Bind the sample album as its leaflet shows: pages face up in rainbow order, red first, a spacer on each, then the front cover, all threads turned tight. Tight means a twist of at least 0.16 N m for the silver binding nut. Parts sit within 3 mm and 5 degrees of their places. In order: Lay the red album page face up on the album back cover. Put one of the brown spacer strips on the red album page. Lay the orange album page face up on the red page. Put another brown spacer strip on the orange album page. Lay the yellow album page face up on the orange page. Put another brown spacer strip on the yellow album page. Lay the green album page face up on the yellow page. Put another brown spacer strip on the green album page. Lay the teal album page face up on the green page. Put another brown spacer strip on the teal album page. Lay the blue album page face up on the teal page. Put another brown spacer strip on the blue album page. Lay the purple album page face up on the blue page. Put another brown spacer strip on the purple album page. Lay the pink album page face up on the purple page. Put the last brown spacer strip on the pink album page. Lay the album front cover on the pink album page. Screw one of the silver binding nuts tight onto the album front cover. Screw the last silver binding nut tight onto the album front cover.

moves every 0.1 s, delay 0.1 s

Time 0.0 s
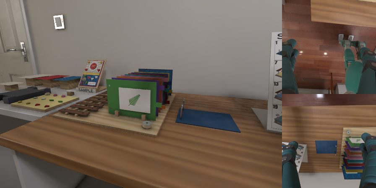C515 R529478307500600500405500530126t500425646i512574647m488574647e590432267 L433478311500600499595500470126t500575645i512426647m488426647e374451277 E517515

hold
R496499502500501502500 L500500502500498500500
R490498504500502504500 L500500505500496499500
R482497507499503508500 L499499510499492498500
R475496510499505512500 L499499514498487498500
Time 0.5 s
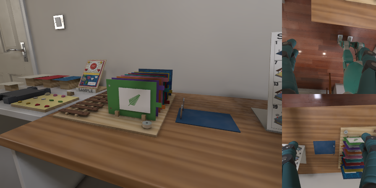C515 R525477309494600499406494533126t500425646i512574647m488574647e588433268 L433478314501600499597498477126t500575645i512426647m488426647e375452279 E517515

R472494512498507515500 L499499517498483497500e503503507
R471492513497508517500 L499499517499482497500
R473491512497508518500 L498498515499482498500
R475491512496508517500e498508505 L498499514498482498500
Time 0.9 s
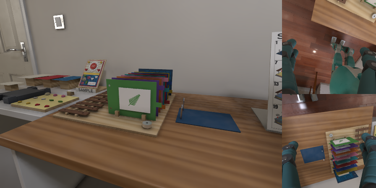C515 R514474314473596498413476543126t500425646i512574647m488574647e586435271 L433477320505600497600495500126t500575645i512426647m488426647e376453281 E517515

R478491513495508516500 L499499515498481498500e503499504
R481491513494508516500 L498500516498481498500
R484490512493508516500 L498500516498482499500
R486490513493508516500 L498500516498482499500e504502507
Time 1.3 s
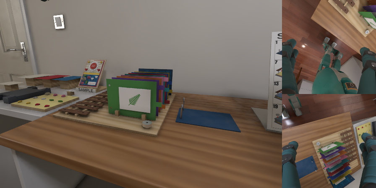C515 R504470319450586495426461555126t500425646i512574647m488574647e585440274 L432477327509600496596493528126t500575645i512426647m488426647e378454284 E517515

R489491513493509516500 L498500516498481499500e504498505
R492492512492509515500 L497499516498481500500
R494493513491508514500 L497500516498482500500
R495493514491507514500 L497500516498482500500e505499506
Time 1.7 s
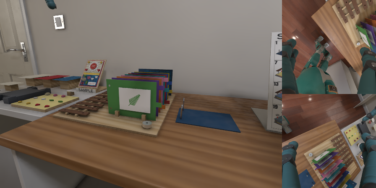C515 R499466325431572493444453569126t500425646i512574647m488574647e586446276 L431477334511599495584494554126t500575645i512426647m488426647e380454287 E517515

R496495512493506511500 L497500515498482501500e505497505
R498496508495504507500 L497499514498482501500e506499507
R498497504497502504500 L496500514498481501500e505497505
R499499502499501502500 L495500514498481501500
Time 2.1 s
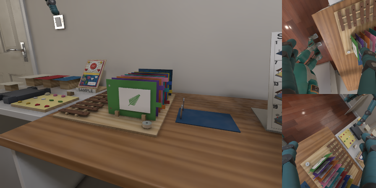C515 R497463329421560492457454578126t500425646i512574647m488574647e585451277 L429477341511599495563497578126t500575645i512426647m488426647e383454291 E517515

L494499514499482502500
L494499514499482502500
L494498513499482502500e506495505
L494498513499482502500e506493504
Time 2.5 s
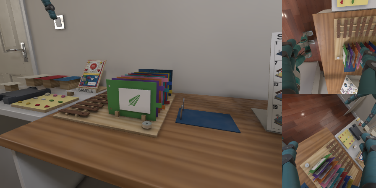C515 R496461326420560493458453578126t500425646i512574647m488574647e585450274 L427475345509599495540501592126t500575645i512426647m488426647e385451291 E517515

L493497512499481502500e506492504
L493497512499481503500e505495502
L493496511500482503500e505493502
L493497509500482503500e504493501
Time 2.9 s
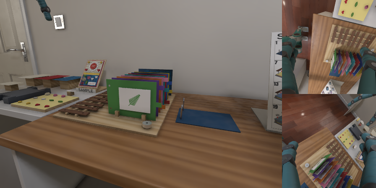C515 R497463329420560492458453578126t500425646i512574647m488574647e586451277 L424475352507600496515503599126t500575645i512426647m488426647e387451295 E517515

L493496509500482503500
L492495509501482503500
L491495509501482503500e504493501
L489494509501483503500e504492500
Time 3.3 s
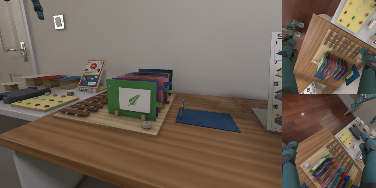C515 R497463329420560492458453578126t500425646i512574647m488574647e586451277 L420473356503600499487502599126t500575645i512426647m488426647e389449296 E517515

L490494508501486502500e504494501
L494496506500490501500e504495501
L497498504500495501500
hold
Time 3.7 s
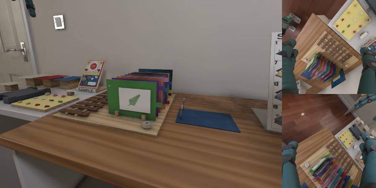C515 R497463329420560492458453578126t500425646i512574647m488574647e586451277 L417471359501600500468501595126t500575645i512426647m488426647e391446296 E517515

hold
hold
Re500505501
Re498512504
Re496519506
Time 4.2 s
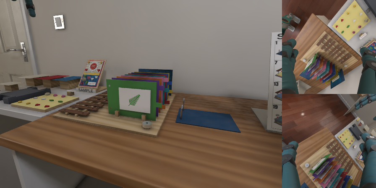C515 R497463329420560492458453578126t500425646i512574647m488574647e586452278 L417471359500600500468500595126t500575645i512426647m488426647e392445297 E517515

R499499500e494522507
Re493522507
Re490523507
Re489521506
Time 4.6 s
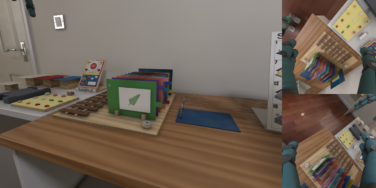C515 R497463330420560492458454578126t500425646i512574647m488574647e583461281 L417471359500600500468500595126t500575645i512426647m488426647e392446297 E517515

R500500500e487521506
R500500500e487520505
Re485519505
Re487515503
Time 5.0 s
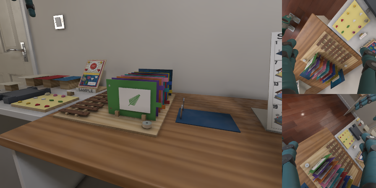C515 R497463329420560492458454578126t500425646i512574647m488574647e578470283 L417471359500600500468500595126t500575645i512426647m488426647e392445297 E517515

hold
hold
hold
hold
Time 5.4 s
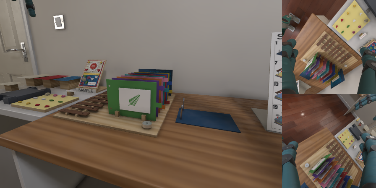C515 R497463329420560492458454578126t500425646i512574647m488574647e574474284 L417471359500600500468500595126t500575645i512426647m488426647e392445296 E517515

R500499503499501502500t500504500i500496500m500496500
R501499506497502505500t500512500i500488500m500488500
R502499509493504508500i500489500
R503499512490506510500t500510499i500490499m500490499
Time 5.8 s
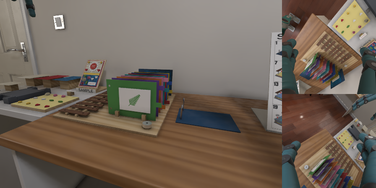C515 R497463332416554492463455582110t500435646i512563647m488563647e574476284 L417471359500600500468500595126t500575645i512426647m488426647e392445297 E517515

R504500514489506512500t500507500i500490500m500489500
R504500515488507513500t500506500i500489500m500489500
R506501516488507513500t500506500i500488500m500488500
R507501517488507513500t500506500i500489500m500489500
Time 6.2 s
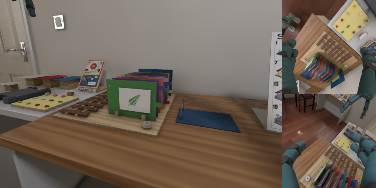C515 R498462337408539493478464591092t500443646i512552647m488552647e574480284 L417471359500600500468500595126t500575645i512426647m488426647e392445296 E517515

R508503518488507513500t500507500i500489500m500488500
R509504518488507512500t500508500i500488500m500488500
R510505518487507512500t500509500i500488500m500488500
R511505518487507512500t500509500i500488500m500488500
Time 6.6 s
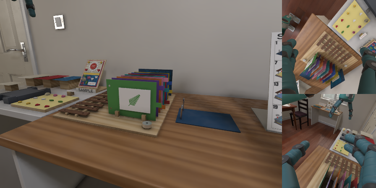C515 R502463345402520497493479597069t500451646i512538647m488538647e574486283 L417471359500600500468500595126t500575645i512426647m488426647e392445296 E517515

R511506517488507512500t500509500i500488500m500488500
R511507516489506511500t500509500i500488500m500488500
R509506513492504508500t500512500i500494500m500494500
R506504509495503505500t500512500i500495500m500496500
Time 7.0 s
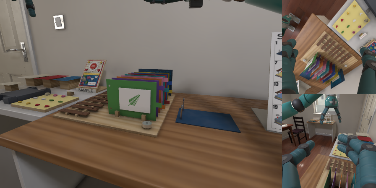C515 R507466353400503504504496600044t500463646i512524647m488524647e574492282 L417471359500600500468500595126t500575645i512426647m488426647e392445296 E517515

R503502504t500513500
R501501501499501501500t500504499i500495499m500495499
Rt500512496i500489497m500489497
Rt500504499i500498499m500497499
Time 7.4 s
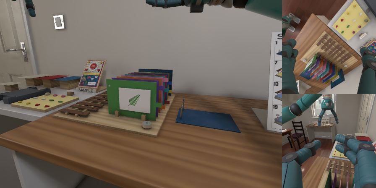C515 R508466354400500507507500600028t500475645i512520646m488520646e574494282 L417471359500600500468500595126t500575645i512426647m488426647e392445297 E517515

R500500500t500501501i500503501m500503501
Rt500498502 B499503494
Rm500504501 B498508483
B496514471
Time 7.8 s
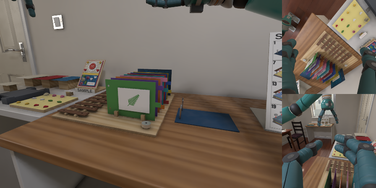C515 R509466354400500507507500600024t500478645i512520647m488520647e573494281 L417471360500600500469500595126t500575645i512426647m488426647e391445296 E517515

B495520460
B494525451
B493529442
B492532436
